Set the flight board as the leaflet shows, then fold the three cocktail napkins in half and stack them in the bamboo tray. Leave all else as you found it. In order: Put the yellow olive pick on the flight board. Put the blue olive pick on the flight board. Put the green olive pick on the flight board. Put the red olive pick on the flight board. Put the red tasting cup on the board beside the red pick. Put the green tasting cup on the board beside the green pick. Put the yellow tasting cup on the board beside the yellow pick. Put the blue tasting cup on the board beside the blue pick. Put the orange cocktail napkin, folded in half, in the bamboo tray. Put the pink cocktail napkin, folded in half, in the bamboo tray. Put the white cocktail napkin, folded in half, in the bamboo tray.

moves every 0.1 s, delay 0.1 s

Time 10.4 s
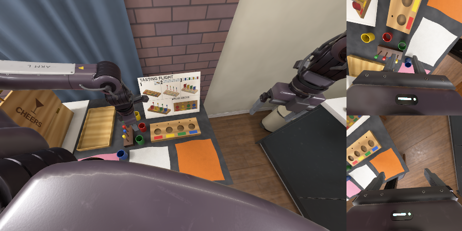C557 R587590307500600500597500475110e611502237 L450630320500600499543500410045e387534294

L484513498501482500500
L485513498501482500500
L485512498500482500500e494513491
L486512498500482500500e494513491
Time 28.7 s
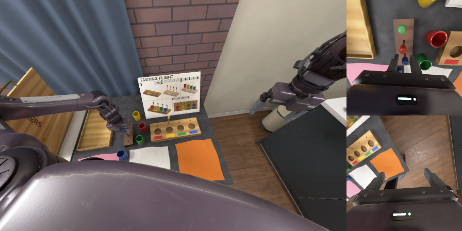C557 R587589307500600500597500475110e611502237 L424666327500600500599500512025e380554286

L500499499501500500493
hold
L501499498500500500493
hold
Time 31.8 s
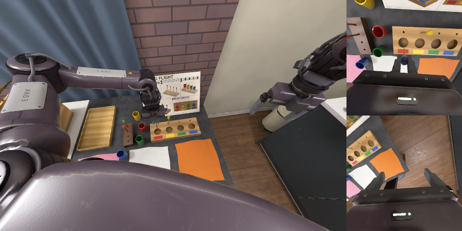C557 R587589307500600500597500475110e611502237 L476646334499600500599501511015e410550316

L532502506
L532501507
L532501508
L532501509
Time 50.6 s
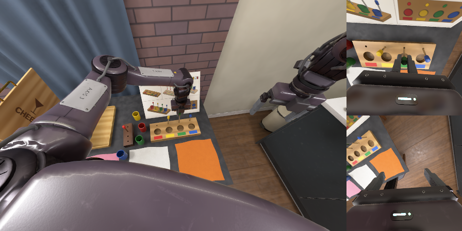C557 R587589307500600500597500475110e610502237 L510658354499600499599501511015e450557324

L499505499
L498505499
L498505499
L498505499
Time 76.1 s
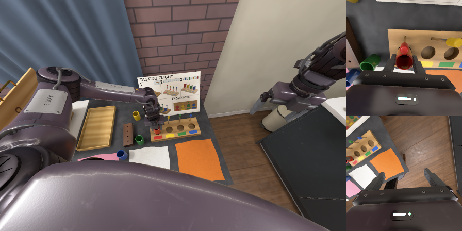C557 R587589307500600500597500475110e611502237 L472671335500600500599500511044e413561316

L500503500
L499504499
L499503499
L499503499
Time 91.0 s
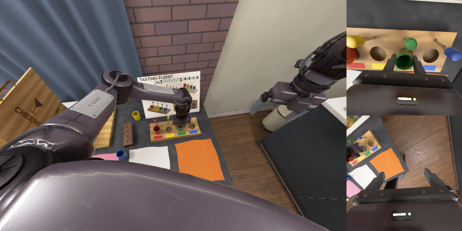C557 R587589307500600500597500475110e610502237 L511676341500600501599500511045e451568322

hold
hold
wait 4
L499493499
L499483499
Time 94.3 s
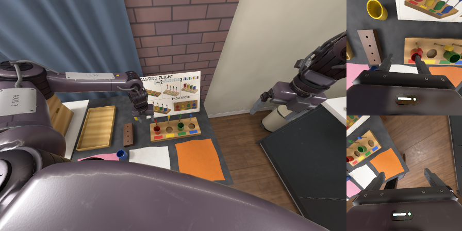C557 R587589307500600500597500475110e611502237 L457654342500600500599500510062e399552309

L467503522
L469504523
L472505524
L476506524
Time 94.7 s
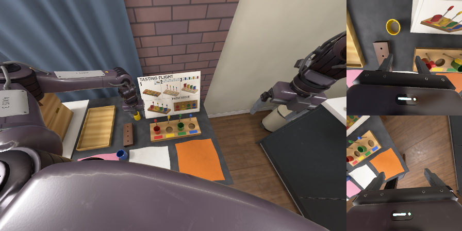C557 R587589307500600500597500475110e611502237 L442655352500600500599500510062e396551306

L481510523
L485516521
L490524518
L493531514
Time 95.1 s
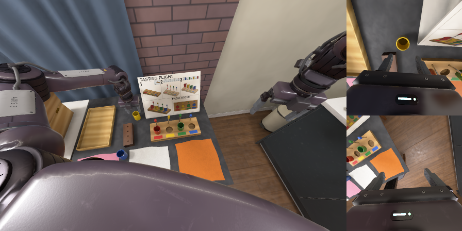C557 R587589307500600500597500475110e611502237 L433660362500600499599500510062e399553308

L496532507
L499529501
L500522498
L500515498
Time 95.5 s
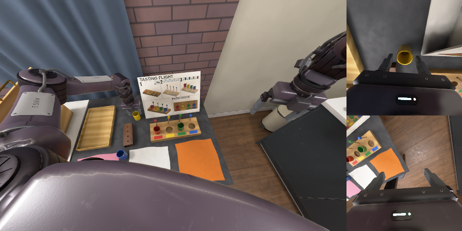C557 R587589307500600500597500475110e611502236 L431674366500600499599500510062e406560312

L500507498
L501501499
hold
hold
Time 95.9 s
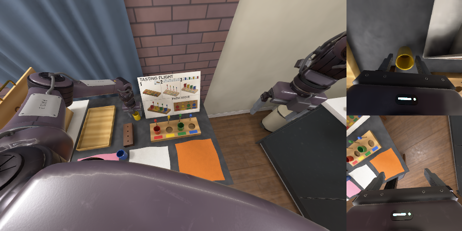C557 R587589307500600500597500475110e611502237 L431678366500600500599500510062e407563312

hold
hold
hold
L501499498
hold
hold
hold
L500499499500500500495
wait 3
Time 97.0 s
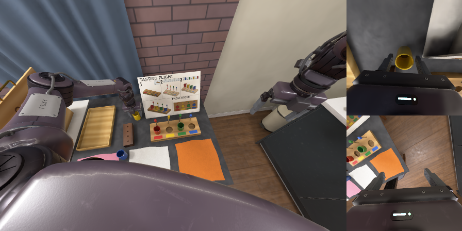C557 R587589307500600500597500475110e611502237 L432678366500600500599500510062e407563312

hold
L500499499501500500495
hold
L500499499500500500495
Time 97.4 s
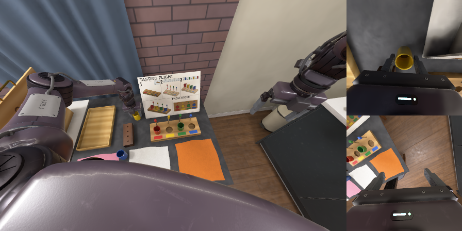C557 R587589307500600500597500475110e611502237 L432679366500600500599500510052e407563312

hold
L500499498500500500495
hold
hold
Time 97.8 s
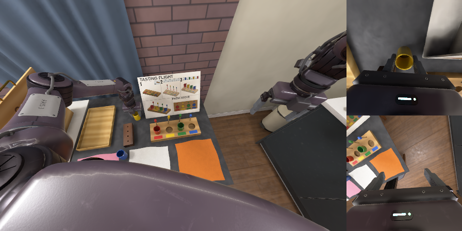C557 R587589307500600500597500475110e611502237 L432678366500600500599500510045e407563312

hold
L500499499500500501495
hold
L500499499500500500500
hold
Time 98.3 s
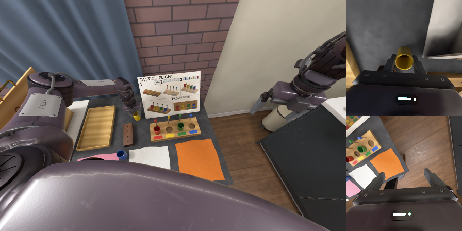C557 R587589307500600500597500475110e611502237 L432678366499600500599501510045e407563312

hold
L500493499
L500487499e499491500
L501479498
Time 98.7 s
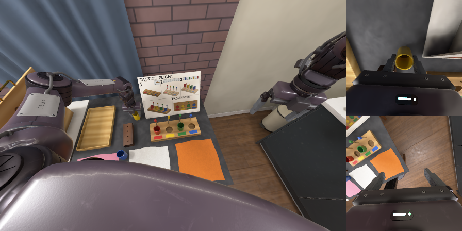C557 R587589307500600500597500475110e611502236 L432677366500600500599500510045e407562312

L502473496
L504469491
L507470486
L509476482
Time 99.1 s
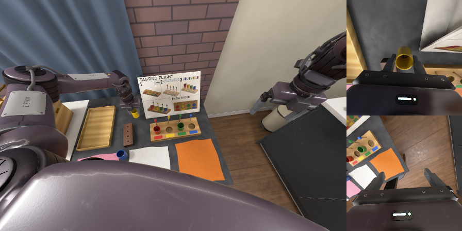C557 R587589307500600500597500475110e611502236 L433665364500600500599500510045e402556310

L511483478
L515487475
L519489472
L521492471
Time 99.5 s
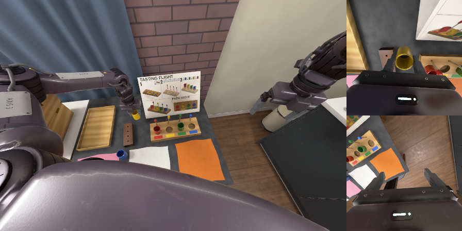C557 R587589307500600500597500475110e611502237 L439658354500600500599500510045e396552306

L521495472
L522497473e503498503
L524497473
L526497474
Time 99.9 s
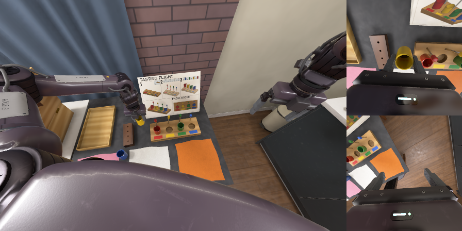C557 R587589307500600500597500475110e611502237 L448656342500600500599500510045e395552305

L527498475
L528499479
L528499484
L529499491
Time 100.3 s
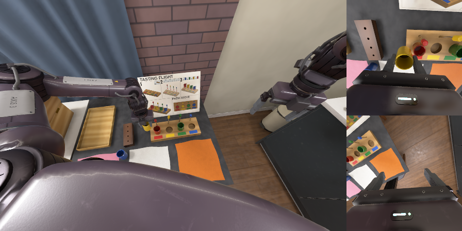C557 R587589307500600500597500475110e611502237 L460656333500600500599500510045e398552308

L530499498
L532500501
L533501503e532500518
L533501503e532501516
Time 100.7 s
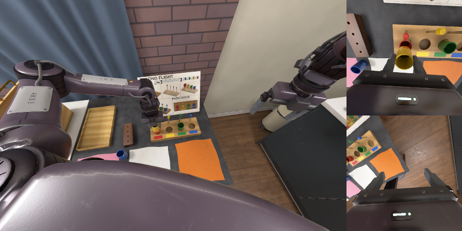C557 R587589307500600500597500475110e611502237 L474656332500600500599500510045e408554314

L532502503
L528507506
L524513509
L518518510
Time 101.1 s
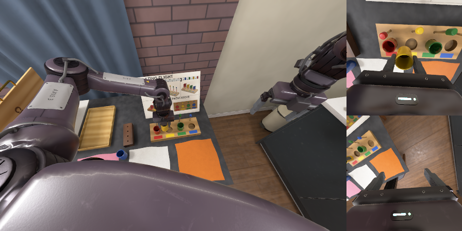C557 R587589307500600500597500475110e610502237 L487659335499600500599501511045e421556320

L511521509
L505519506
L501513502
L500506499
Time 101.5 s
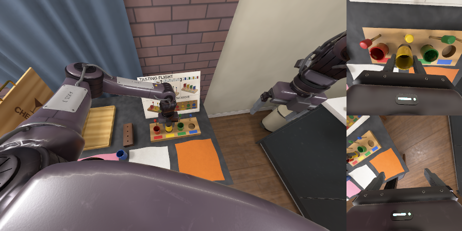C557 R587589307500600500597500475110e610502236 L492668338499600500599501510045e429561322

L499501499
hold
hold
hold
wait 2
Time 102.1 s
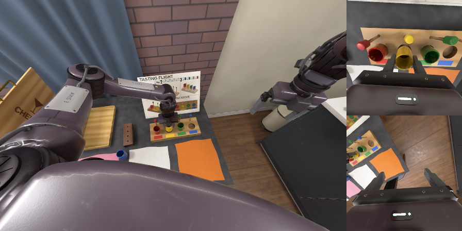C557 R587589307500600500597500475110e610502237 L492669338500600500599500510045e430562322

L498499500
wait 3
L500500499
L500501498
L499502498
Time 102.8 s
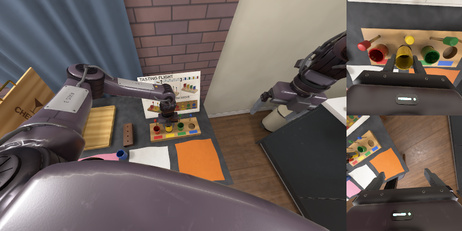C557 R587589307500600500597500475110e610502237 L492669338500600500599500510045e430562322

L499502498
L499503499
L500503499
L500504499
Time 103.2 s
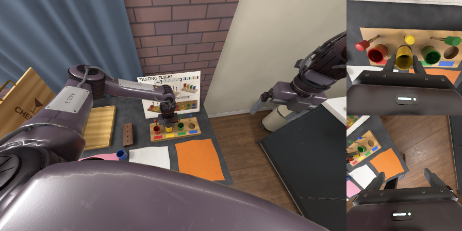C557 R587589307500600500597500475110e610502237 L492670338500600500599500510045e430563322

L499504499
L499504499
L499503499
L499503499
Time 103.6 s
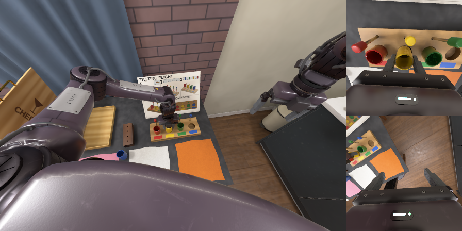C557 R587589307500600500597500475110e610502237 L492672338500600500599500510045e431564321

L500504499
L500504499
L499504499
L499504499
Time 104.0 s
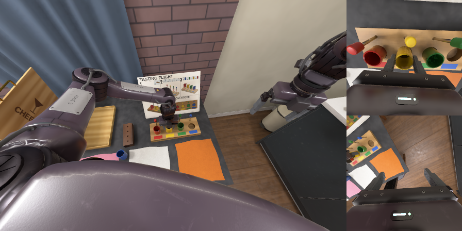C557 R587589307500600500597500475110e610502237 L492674338500600500599500510045e431565321

L499504499
L499504499
L499504499
L499502499
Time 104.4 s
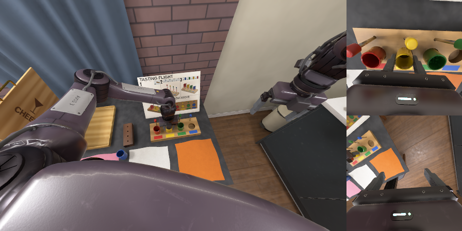C557 R587589307500600500597500475110e610502237 L492676338500600500599500511045e432566321

L499499499
hold
hold
hold
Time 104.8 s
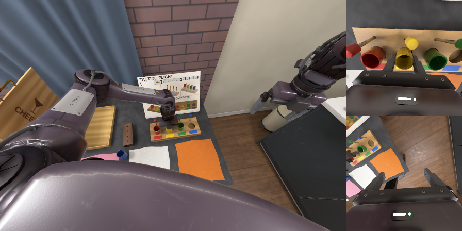C557 R587589307500600500597500475110e610502237 L492676338500600500599500510045e432566321

hold
hold
L499499499500500500517
hold
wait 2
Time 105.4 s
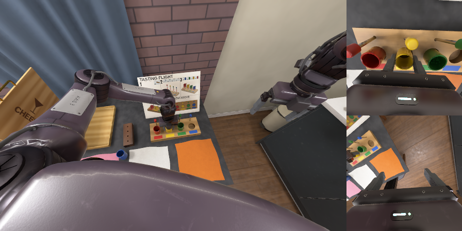C557 R587589307500600500597500475110e610502237 L492676338500600500599500510045e432566321

hold
hold
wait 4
L500496499
L500486499
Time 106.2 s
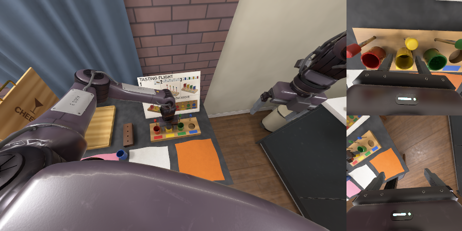C557 R587589307500600500597500475110e610502237 L492676338499600500599501510062e432566321

L499478499
L499476499
L499479499
L499489499
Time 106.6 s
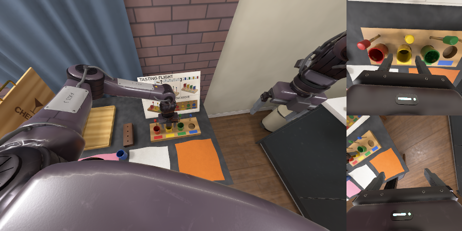C557 R587589307500600500597500475110e610502237 L492667338500600500599500510062e430562322

hold
hold
hold
hold
L495497496501499499500
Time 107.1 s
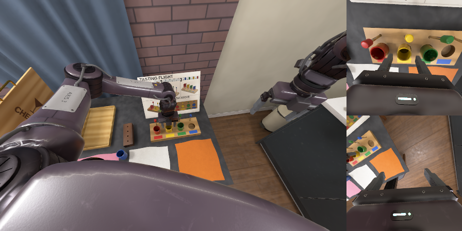C557 R587589307500600500597500475110e610502237 L492666338500600500599500510062e429561322

L490495492
L484493488
L479492484
L474493481
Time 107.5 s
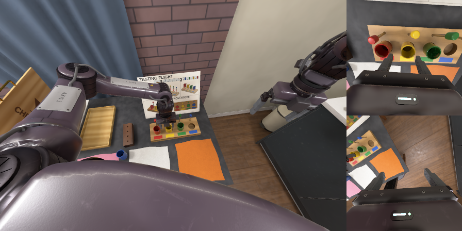C557 R587589307500600500597500475110e610502237 L488664335500600501599500511062e423560320

L472495481
L471497482
L471499482
L470500482
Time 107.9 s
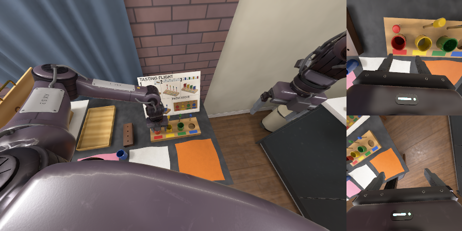C557 R587589307500600500597500475110e610502237 L476662327501600501599499511062e411558316

L470500483e475496484
L469500484e475493483
L469500483
L469500483
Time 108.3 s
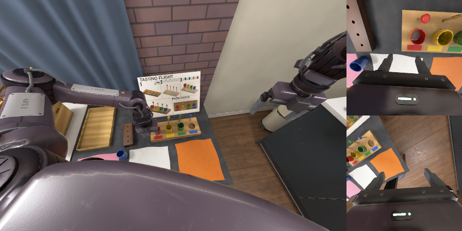C557 R587589307500600500597500475110e611502237 L463662320500600501599499511062e399556308

L469500484
L469500484
L470500484
L470501483
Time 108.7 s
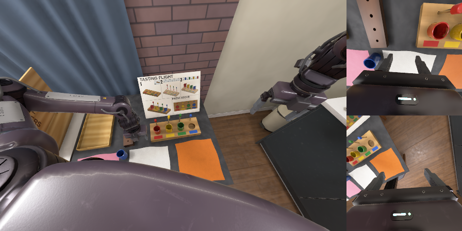C557 R587589307500600500597500475110e611502237 L449662314501600501599499511062e387555296

L470501482
L471500482
L471501481
L470504479
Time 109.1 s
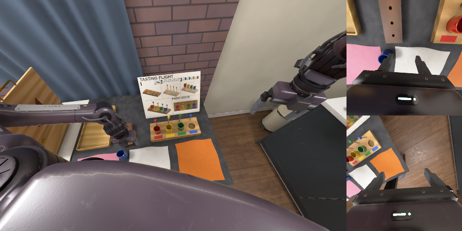C557 R587589307500600500597500475110e611502237 L436663306501600501599499511062e377553281

L469507478
L475511481
L483515487
L492521494
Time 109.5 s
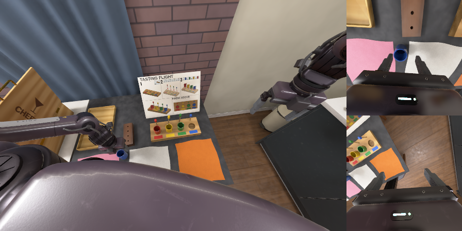C557 R587589308500600500597500475110e611502238 L424666298501600501599499511062e372551266

L498525498
L500522500
L500516499
L501508498
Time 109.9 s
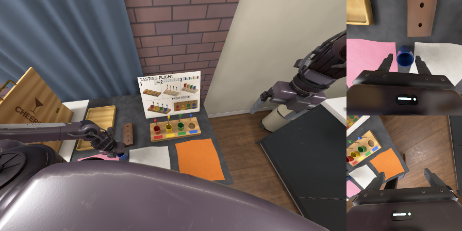C557 R587589308500600500597500475110e611502237 L421676296500600500599500511062e373553271

hold
hold
L500499499
hold
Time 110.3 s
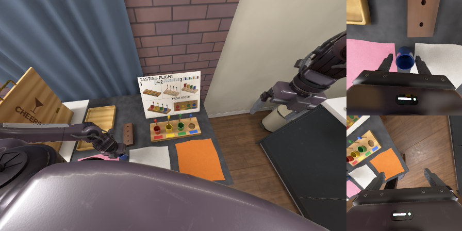C557 R587589307500600500597500475110e611502237 L421678296501600501599499511062e374554273

hold
hold
L501500499
hold
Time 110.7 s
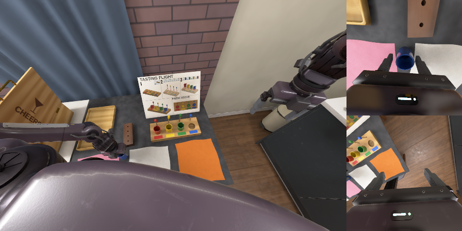C557 R587589307500600500597500475110e611502237 L421678296501600501599499511062e374554272

hold
hold
L500499499500500500495
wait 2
L501499499500500500495
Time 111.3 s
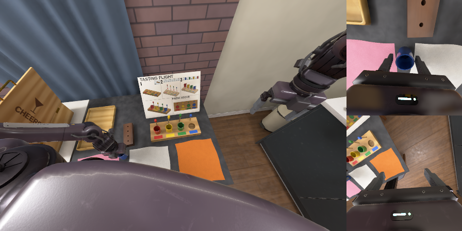C557 R587589307500600500597500475110e611502237 L421678296501600500599499511057e374554273

L501499499500500500495
L500500499500500500495
L500500499500500500495
L500499499500500500495
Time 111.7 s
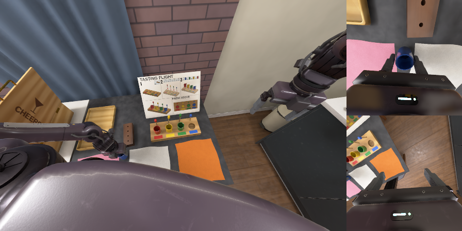C557 R587589307500600500597500475110e611502237 L422678296501600500599499511047e374554273

L500499499500500500495
L500499499500500500495
hold
L501499499501500500495
hold
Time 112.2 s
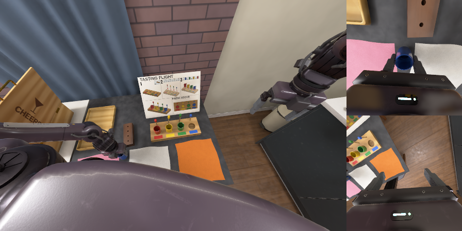C557 R587589307500600500597500475110e611502237 L422678297501600500599499511045e374554273

hold
hold
hold
L500494499
L500487499
